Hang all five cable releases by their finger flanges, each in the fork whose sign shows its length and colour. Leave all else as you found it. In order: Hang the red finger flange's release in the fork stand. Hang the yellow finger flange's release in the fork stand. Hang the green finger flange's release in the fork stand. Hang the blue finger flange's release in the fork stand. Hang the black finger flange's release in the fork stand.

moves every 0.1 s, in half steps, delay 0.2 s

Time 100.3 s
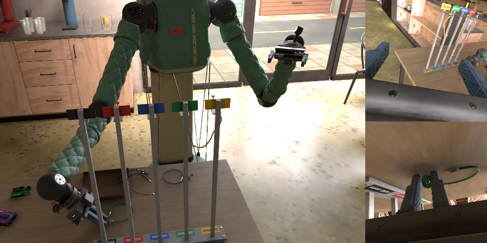C528 R434701441565576504494500600009e407658565 L598592530459508409409500541110e622684661

hold
hold
hold
R501494504
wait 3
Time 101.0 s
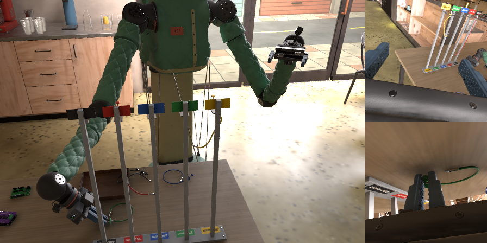C528 R434701441565576504494500600009e407658565 L598592530459508409409500541110e622684661

R501468504
R502436509498500500500
R505402515494496501500
R512384521486494499500
R517376524474488498500
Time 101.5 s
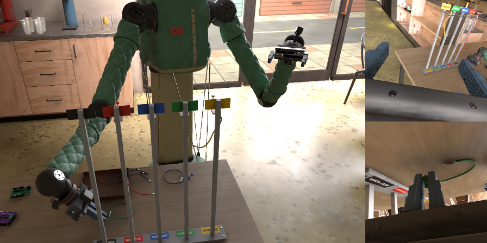C528 R434696441565576504494500600009e406658566 L597592530459508409409500541110e622684661

R524382528464484498500
R531386528453478499500
R537392527444476502500
R542398524441476507500e485514519
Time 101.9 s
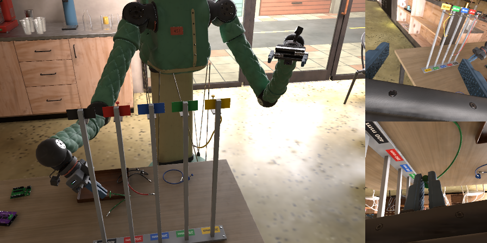C528 R437672446565576496487517598009e403662571 L598592531459508409409500541110e622684661

R546402523442476511500
R548402523443476516500
R552406522444478520500
R555408521445478524500
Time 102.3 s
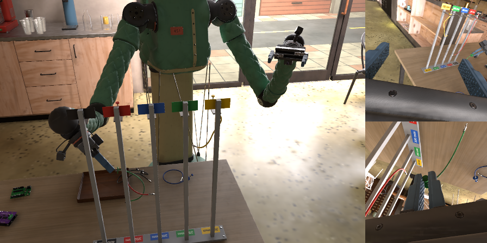C528 R445652450564573477470552580009e399666576 L598592530459508409409500541110e622684661

R557410519446478529500
R560410518449480533500
R561412518451480536500
R562414516454480541500
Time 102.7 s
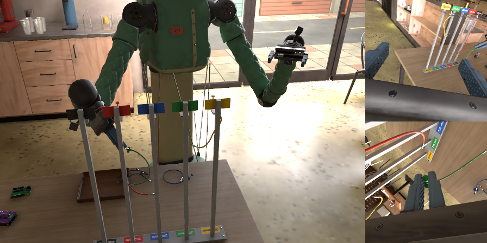C528 R455634454557571458449570549009e396666577 L598592530459508409409500541110e622684661

R562416514457480544500
R563418510461482546500
R565418511464482549500
R566420509468482552500
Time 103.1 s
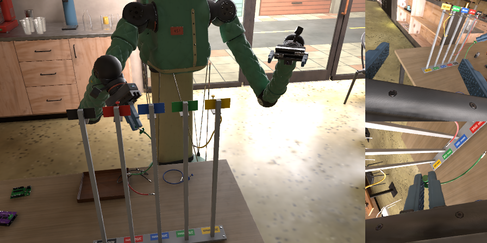C528 R468617457544569442424563518009e393659572 L598592530459508409409500541110e622684661

R567420505471484553500
R567418501476486552500
R573414496481488549500
R571418488487490540500
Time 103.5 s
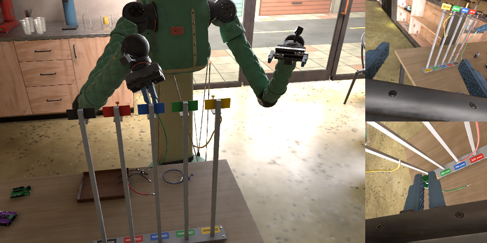C528 R481601458526566430406533495009e394645560 L598592530459508409409500541110e622684661

R564428480492492527500
R545446475497496514500
R527460473499498506500
R510478482
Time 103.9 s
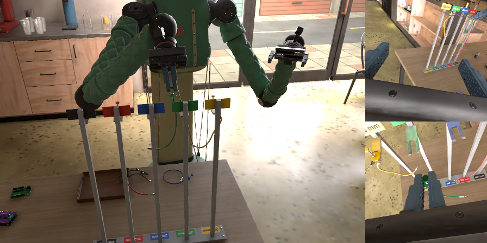C528 R495586455513565425401504486009e404629548 L598592530459508409409500541110e622684661

R501490494
hold
R499496504
hold
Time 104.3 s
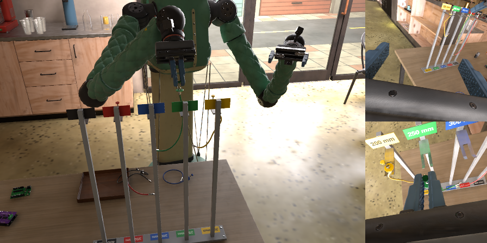C528 R499581451512565425401501485009e409624544 L598592531459508409409500541110e622684661

hold
R500498502
R498498502
hold
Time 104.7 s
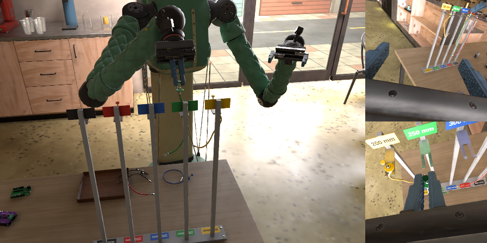C528 R499581451512564424401501485009e409624544 L598592531459508409409500541110e622684661

hold
hold
hold
hold
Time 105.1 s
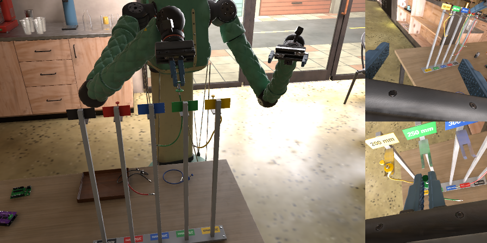C528 R499581450512564424401501485009e409624544 L598592530459508409409500541110e622684661

hold
hold
hold
hold
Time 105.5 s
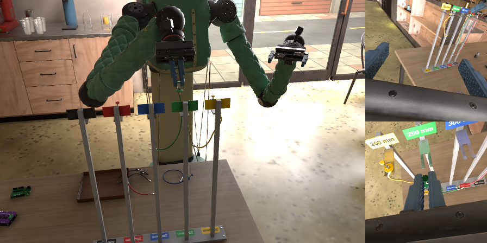C528 R499581450512564424401501485009e409624544 L598592530459508409409500541110e622684661

hold
hold
hold
hold
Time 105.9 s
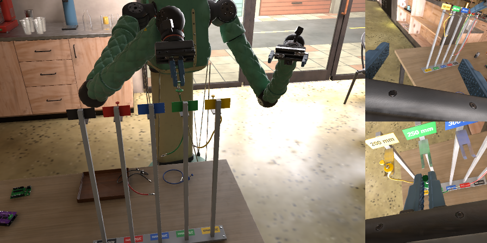C528 R499581450512564424401501485009e409624544 L598592530459508409409500541110e622684661

hold
hold
hold
R501502488502500500500
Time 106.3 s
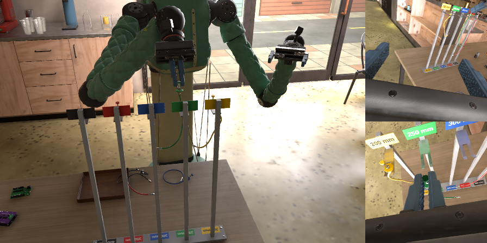C528 R499581450512564424401501485009e409624544 L598592530459508409409500541110e622684661

R502508472504500501500
R506508458504500501500
R508506457504500501500
R507502461
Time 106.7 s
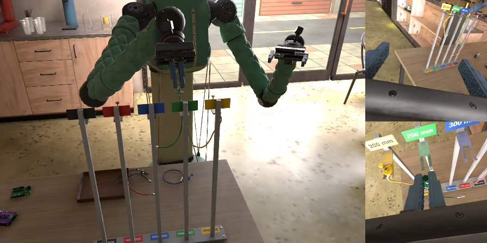C528 R499582447511566425401501486009e411624544 L598592531459508409409500541110e622684661

R504500466
R501500476
R501506486
R501510494
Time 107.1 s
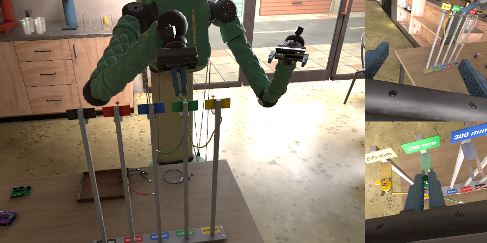C528 R500584438511567427401501486009e415621542 L598592530459508409409500541110e622684661

R500510498
R500506502
R499500504500500500535
R499498504
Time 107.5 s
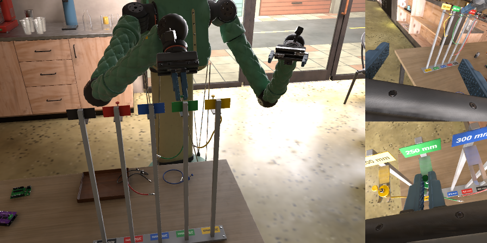C528 R501586436511567427401501486009e415622542 L598592531459508409409500541110e622684661

hold
hold
hold
hold
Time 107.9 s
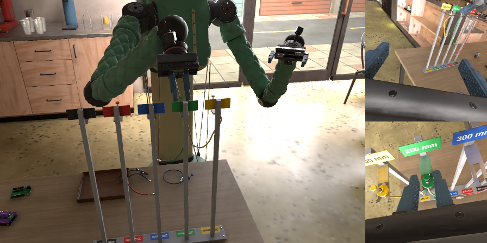C528 R501587436511567427401501486034e415622542 L598592531459508409409500541110e622684661

hold
hold
hold
hold
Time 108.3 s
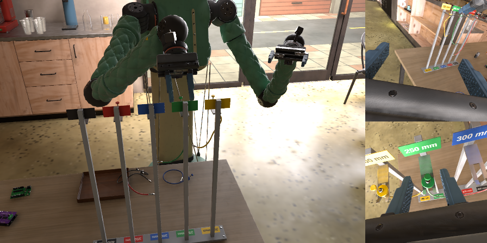C528 R501587436511567427401501486044e415622542 L598592531459508409409500541110e622684661

hold
hold
hold
hold
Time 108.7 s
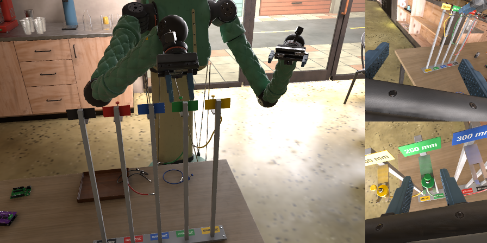C528 R501587436511567427401501486044e415622542 L598592531459508409409500541110e622684661

hold
hold
hold
hold
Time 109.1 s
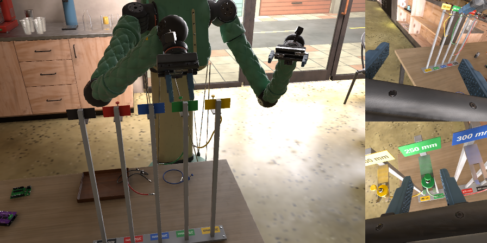C528 R501587436511567427401501486044e415622542 L598592531459508409409500541110e622684661

hold
hold
hold
R495496532
